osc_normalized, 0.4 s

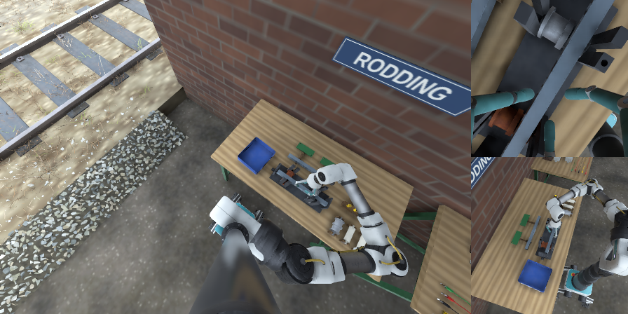R 426 -197 129, 0 0 -100, -100 0 0, 47, tips 0 -30 199, 26 15 199, -26 15 199. Base. Camera 22 25 1119, 29 22 -93, 61 -79 -1

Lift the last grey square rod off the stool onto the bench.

[-0.002, 0.001, -0.168, 0.000, 0.000, 0.000, 0.45, 0.000, -0.030, 0.010, 0.044, 0.022, 0.012, -0.051, 0.027, 0.013, 0.000, 0.000, 0.000]
